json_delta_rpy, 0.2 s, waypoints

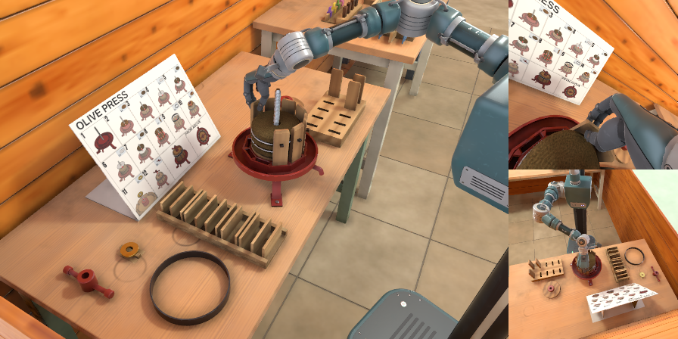R 646 128 196, 2 1 -100, 100 6 2, 6, tips 15 35 124, 24 57 125, 6 56 125, -10 43 56, -22 42 51. Base. Camera -67 821 838, 54 -52 -67, -69 -73 1

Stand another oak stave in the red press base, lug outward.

{"arm": {"position": {"x": 0.0, "y": 0.0, "z": -4.0}, "grip": 0.00, "thumb": {"thumb_x": 0.0, "thumb_y": 1.5, "thumb_z": -0.5}, "middle": {"middle_x": 0.0, "middle_y": -0.5, "middle_z": -0.5}, "ring": {"ring_x": -0.4, "ring_y": -0.5, "ring_z": -0.4}, "little": {"little_x": 0.6, "little_y": -0.4, "little_z": 0.8}}, "base": {"forward": 0.0, "left": -0.1, "turn_left": 0.0}}
